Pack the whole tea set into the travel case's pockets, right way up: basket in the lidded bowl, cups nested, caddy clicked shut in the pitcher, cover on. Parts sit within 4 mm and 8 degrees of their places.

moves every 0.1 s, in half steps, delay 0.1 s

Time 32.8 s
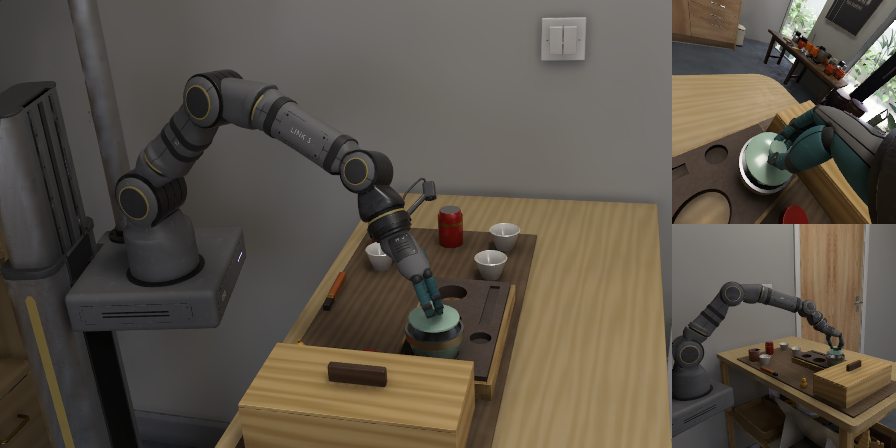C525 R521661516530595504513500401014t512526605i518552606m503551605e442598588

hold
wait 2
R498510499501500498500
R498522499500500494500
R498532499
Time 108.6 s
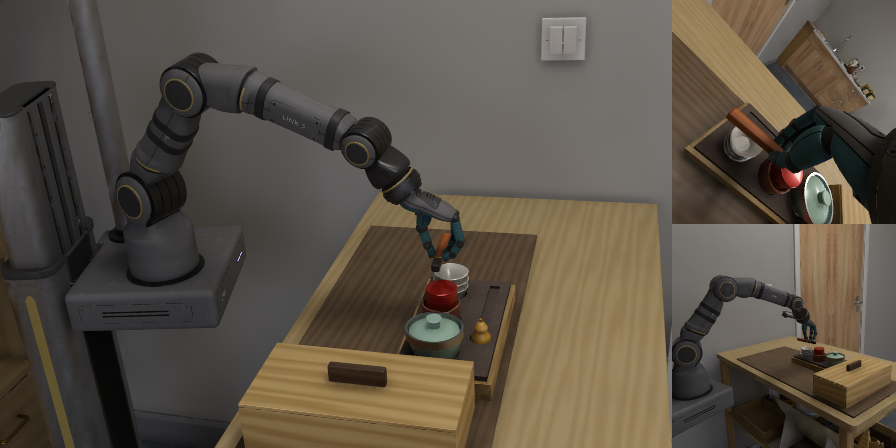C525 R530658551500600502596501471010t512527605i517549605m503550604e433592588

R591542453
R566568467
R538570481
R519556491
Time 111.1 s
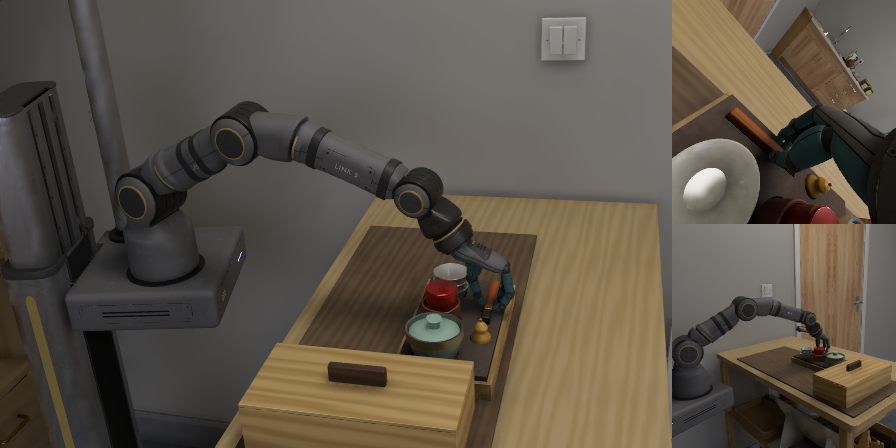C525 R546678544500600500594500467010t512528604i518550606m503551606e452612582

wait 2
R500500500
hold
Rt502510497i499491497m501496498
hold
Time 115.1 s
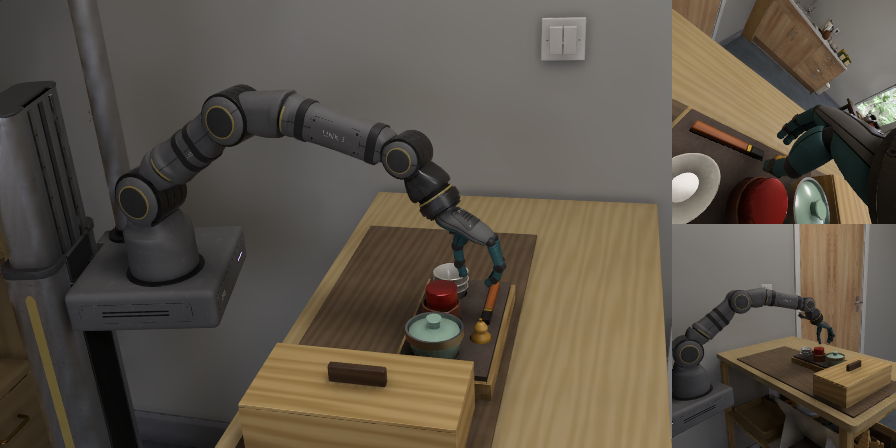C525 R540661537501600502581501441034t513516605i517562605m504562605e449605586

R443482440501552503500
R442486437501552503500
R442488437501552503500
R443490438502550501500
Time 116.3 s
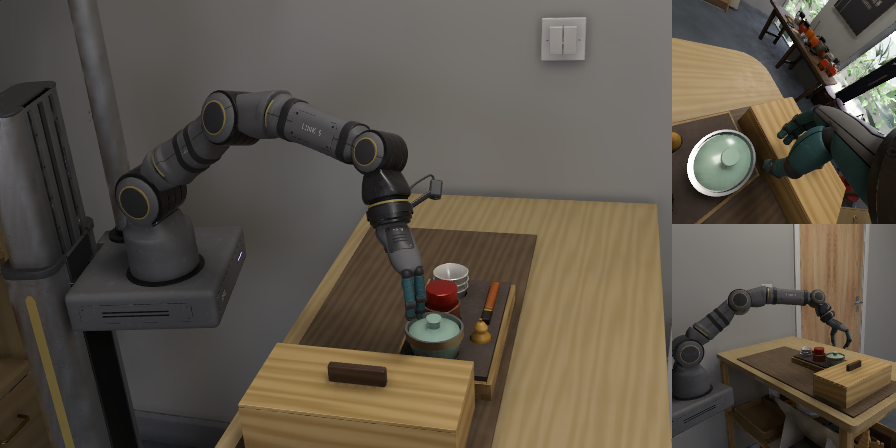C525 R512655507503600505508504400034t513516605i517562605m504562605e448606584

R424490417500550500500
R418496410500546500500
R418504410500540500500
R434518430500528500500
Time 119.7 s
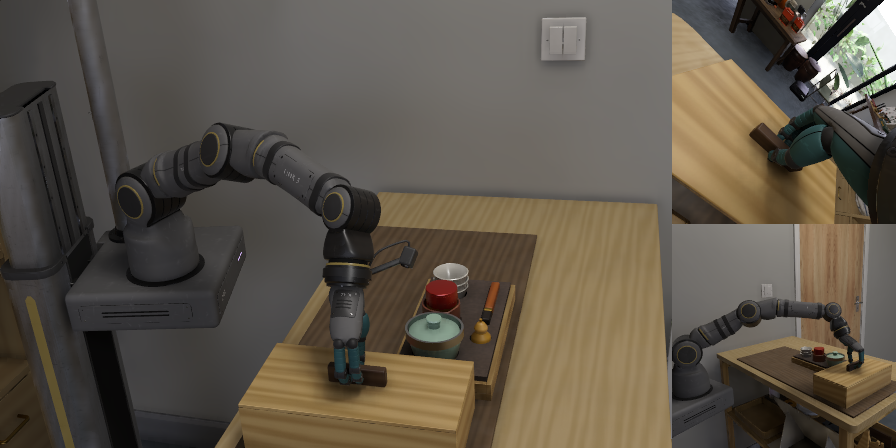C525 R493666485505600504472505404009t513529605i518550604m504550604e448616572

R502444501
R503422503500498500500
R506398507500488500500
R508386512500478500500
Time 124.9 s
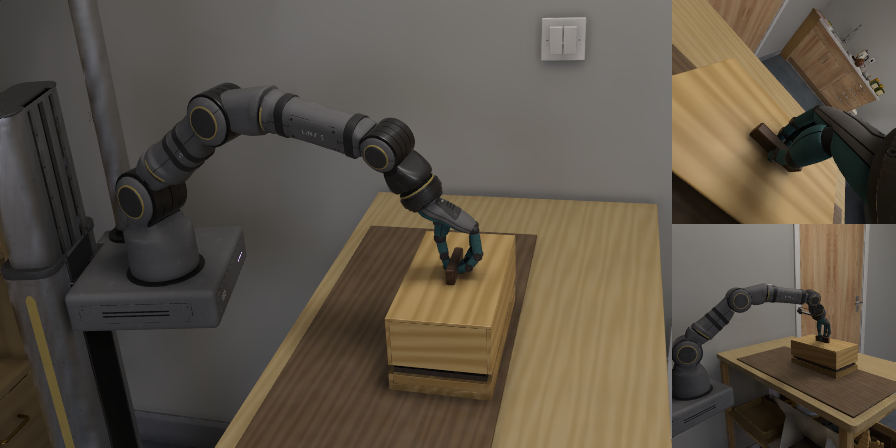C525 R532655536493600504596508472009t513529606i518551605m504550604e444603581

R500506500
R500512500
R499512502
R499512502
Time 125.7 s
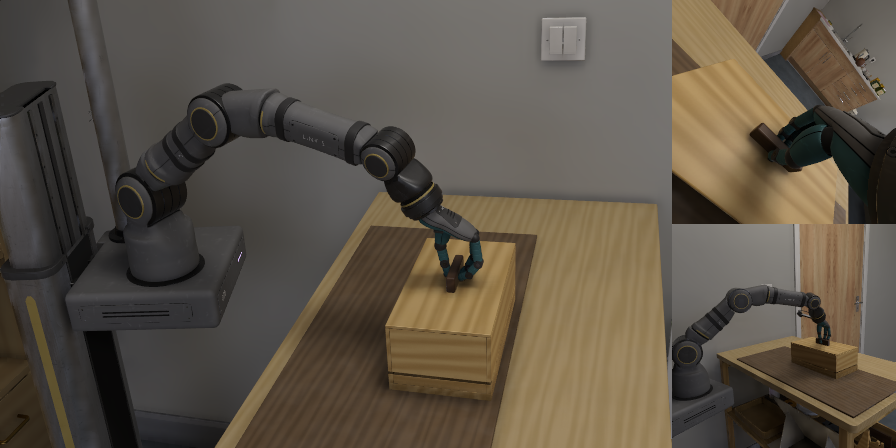C525 R532659536493600504596508472009t513529606i518550605m504550604e444603581

hold
R499500502t500508498i500496499m500496499
Rt501500500i500499500m500499500
Rt500499500i500501500m500501500
Rt500499500i500502500m500502500
Rt500498500i500502500m500502500
Rt500497500i500503500m500503500
Rt500490499i500509500m500509500
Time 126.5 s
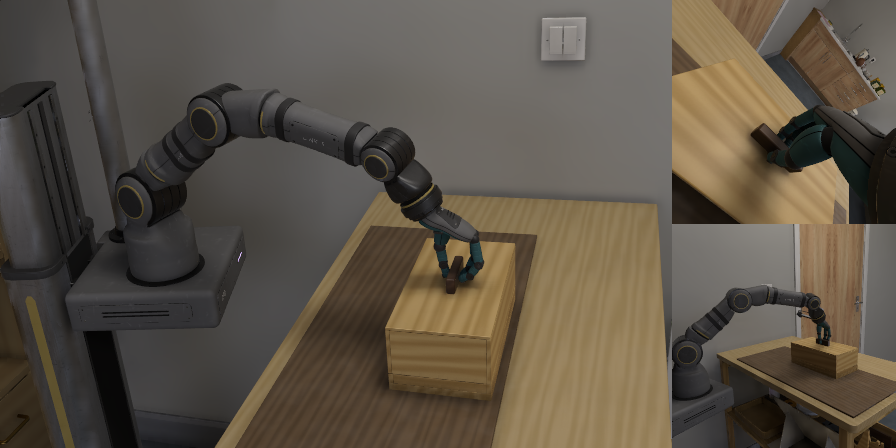C525 R532659537493600504596508472014t513527606i518553605m503553604e444603581

Rt500492499
Ri499505500m500505501
Ri499500500
hold
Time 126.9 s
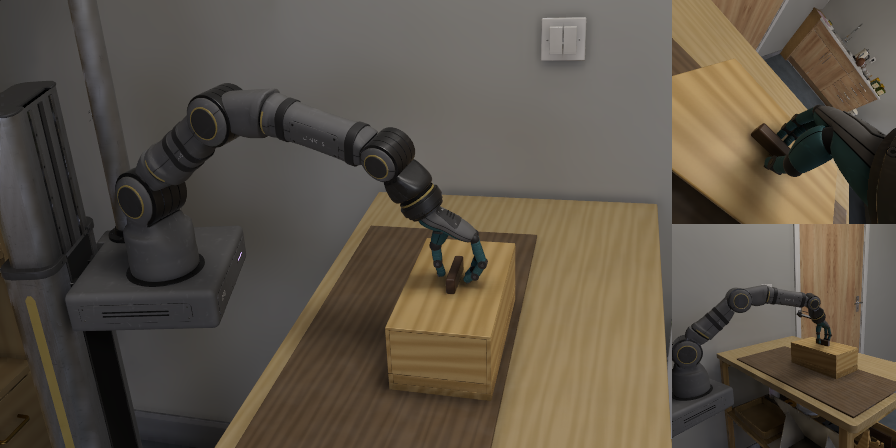C525 R532659537493600504596508472030t513519605i518561605m503561605e444603581

Rm500499500
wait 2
R500480500t500495500i500506500m500505500
R498456499t500490500i500511500m500511500
R492420503t500485500i500516500m500516500
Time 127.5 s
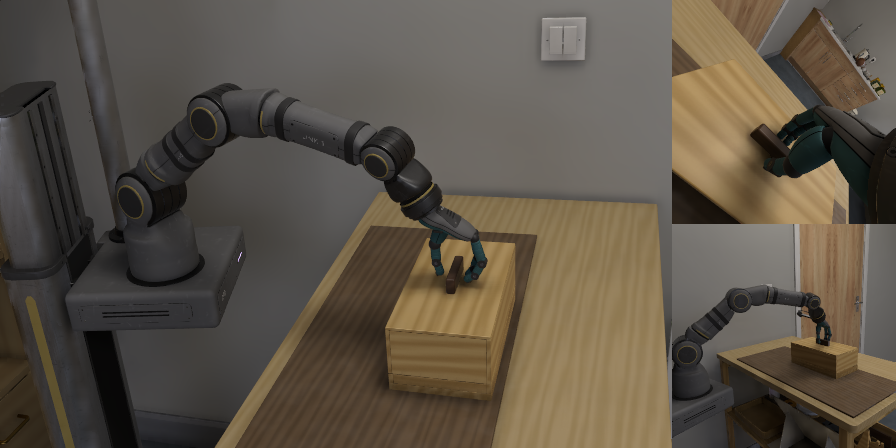C525 R532658537493600504596508472034t513516605i518563605m503563605e444603581

R481398509t500482500i500517500m500518500
R458390524t500481499i500515500m500518500
R432398539t500485497i500514498m500515499
R410412550t500491498
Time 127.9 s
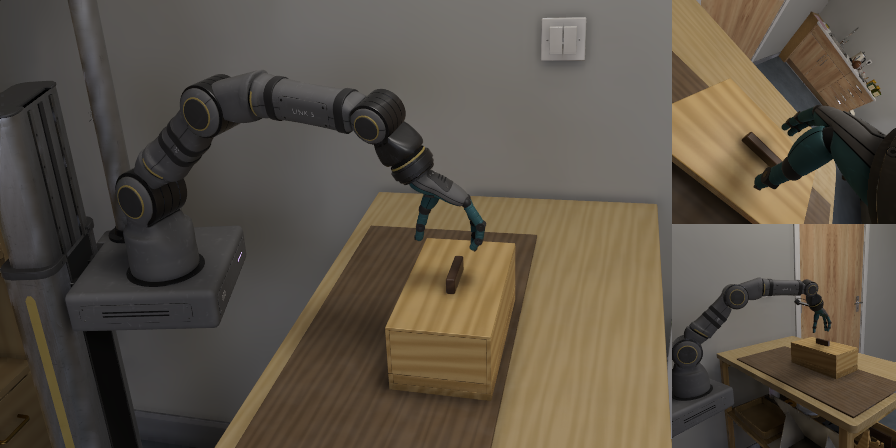C525 R528643538493600504596508472077t513494605i518583605m503584606e441600583

R404428555i500505499
R415446549
R433462537502500501500
R459478522
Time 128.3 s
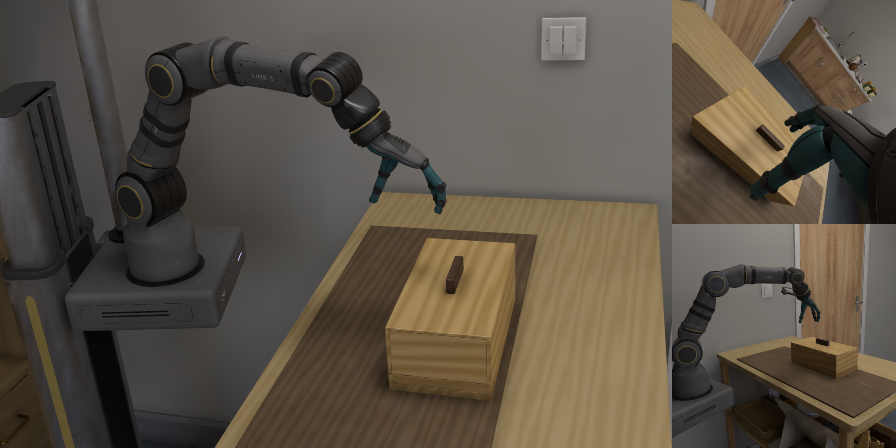C525 R514631547494600504596507472081t513489603i518590604m503591605e427587592

hold
hold
hold
hold
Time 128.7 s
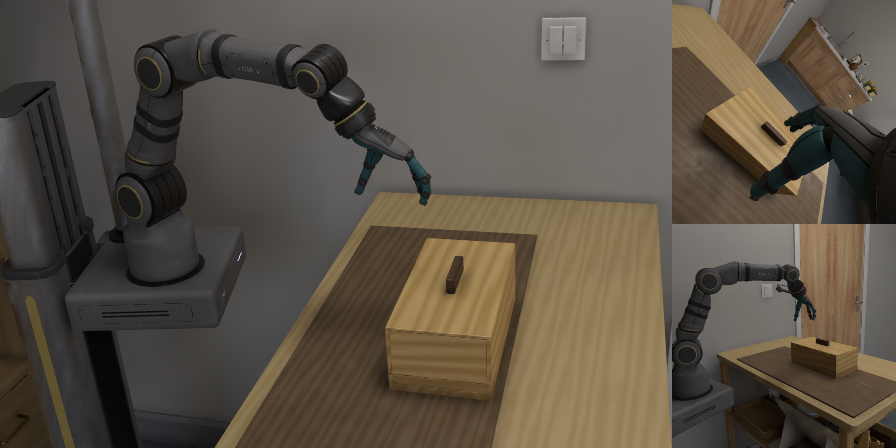C525 R510629549493600504596508472081t513488603i518590604m503591605e422585595

hold
hold
hold
hold
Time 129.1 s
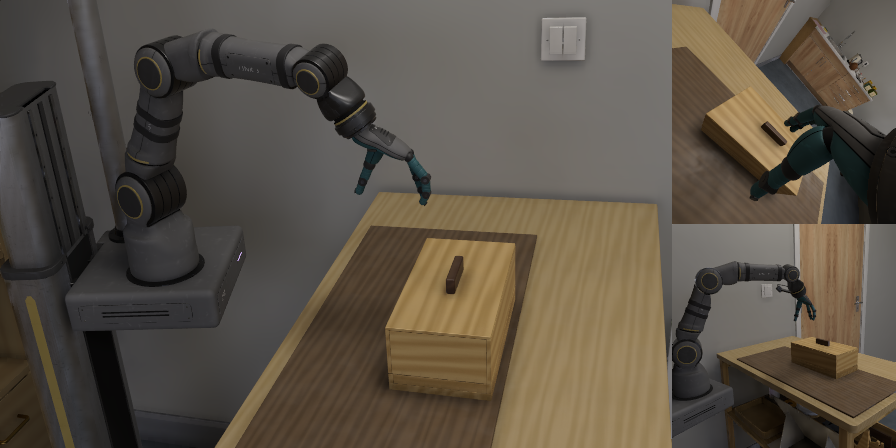C525 R510629549493600504596508472081t513488603i518590604m503591605e423585595

hold
hold
hold
hold
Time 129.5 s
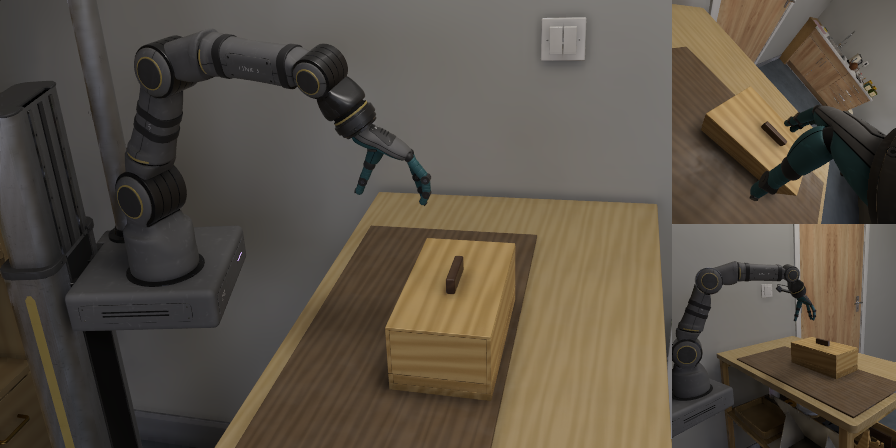C525 R510629549493600504596508472081t513488603i518590604m503591605e423585595

done
